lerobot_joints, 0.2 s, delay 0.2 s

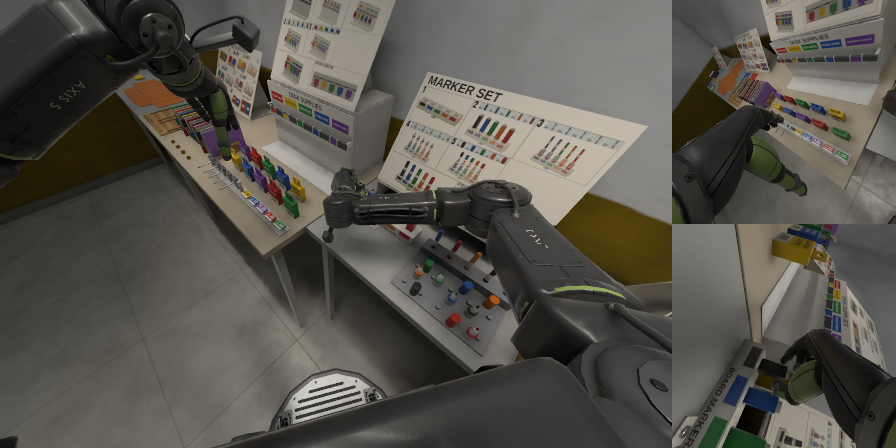R joints 74 30 -96 96 3 -88 28, 610 -201 77, 43 -80 -42, 89 46 3, 18, tips 15 24 124, 15 70 126, 6 44 71, -10 40 64, -22 39 57. L joints 101 28 -71 91 -113 96 -123, 555 99 300, 0 0 -100, -100 0 0, 96, tips 15 12 123, 21 -106 124, 4 -106 125, -13 -107 122, -28 -104 102. Torso joints 378. Base. Camera 100 -17 523, 64 -14 -76, -21 -98 0
{"right_j1.pos": 74.1, "right_j2.pos": 29.6, "right_j3.pos": -95.7, "right_j4.pos": 96.4, "right_j5.pos": 2.9, "right_j6.pos": -87.8, "right_j7.pos": 28.4, "right_grip.pos": 18, "right_thumb_x.pos": 14.7, "right_thumb_y.pos": 24.4, "right_thumb_z.pos": 123.9, "right_index_x.pos": 15.3, "right_index_y.pos": 69.7, "right_index_z.pos": 125.5, "right_middle_x.pos": 6.2, "right_middle_y.pos": 44.2, "right_middle_z.pos": 70.6, "right_ring_x.pos": -10.1, "right_ring_y.pos": 40.0, "right_ring_z.pos": 63.7, "right_little_x.pos": -21.6, "right_little_y.pos": 39.3, "right_little_z.pos": 57.3, "left_j1.pos": 100.5, "left_j2.pos": 27.8, "left_j3.pos": -70.7, "left_j4.pos": 90.5, "left_j5.pos": -113.3, "left_j6.pos": 96.0, "left_j7.pos": -122.5, "left_grip.pos": 100, "left_thumb_x.pos": 15.1, "left_thumb_y.pos": 12.0, "left_thumb_z.pos": 123.1, "left_index_x.pos": 21.1, "left_index_y.pos": -105.6, "left_index_z.pos": 124.2, "left_middle_x.pos": 4.0, "left_middle_y.pos": -106.2, "left_middle_z.pos": 125.3, "left_ring_x.pos": -12.6, "left_ring_y.pos": -106.9, "left_ring_z.pos": 121.5, "left_little_x.pos": -28.1, "left_little_y.pos": -104.4, "left_little_z.pos": 102.2, "t1.pos": 377.8, "forward.pos": 0.0, "left.pos": 0.0, "turn_left.pos": 0.0}

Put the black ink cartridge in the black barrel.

{"right_j1.pos": 80.3, "right_j2.pos": 41.9, "right_j3.pos": -88.5, "right_j4.pos": 114.2, "right_j5.pos": 16.9, "right_j6.pos": -91.5, "right_j7.pos": 25.3, "right_grip.pos": 14, "right_thumb_x.pos": 14.7, "right_thumb_y.pos": 26.4, "right_thumb_z.pos": 123.9, "right_index_x.pos": 15.1, "right_index_y.pos": 65.2, "right_index_z.pos": 124.5, "right_middle_x.pos": 6.5, "right_middle_y.pos": 43.3, "right_middle_z.pos": 74.6, "right_ring_x.pos": -10.1, "right_ring_y.pos": 40.0, "right_ring_z.pos": 65.7, "right_little_x.pos": -20.8, "right_little_y.pos": 39.3, "right_little_z.pos": 59.5, "left_j1.pos": 100.6, "left_j2.pos": 27.8, "left_j3.pos": -70.6, "left_j4.pos": 90.6, "left_j5.pos": -113.3, "left_j6.pos": 96.1, "left_j7.pos": -122.5, "left_grip.pos": 100, "left_thumb_x.pos": 15.0, "left_thumb_y.pos": 12.0, "left_thumb_z.pos": 123.1, "left_index_x.pos": 21.1, "left_index_y.pos": -105.6, "left_index_z.pos": 124.2, "left_middle_x.pos": 4.0, "left_middle_y.pos": -106.2, "left_middle_z.pos": 125.3, "left_ring_x.pos": -12.6, "left_ring_y.pos": -106.9, "left_ring_z.pos": 121.5, "left_little_x.pos": -28.1, "left_little_y.pos": -104.4, "left_little_z.pos": 102.2, "t1.pos": 377.2, "forward.pos": 0.0, "left.pos": 0.0, "turn_left.pos": 0.0}
